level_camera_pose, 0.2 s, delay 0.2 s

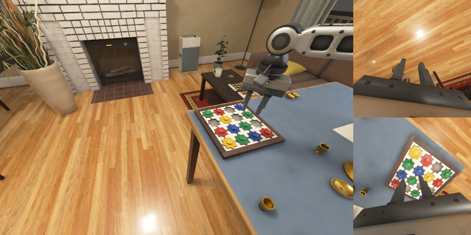R 255 285 360, 0 100 0, -89 0 46, 34. L -664 347 168, 0 100 0, 39 0 92, 34. Base. Camera 448, 0 67 74, 100 0 0
R564571340500600500411500546034 L334587292500600500539500592034 B500500500

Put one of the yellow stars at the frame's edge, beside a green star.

B493500410
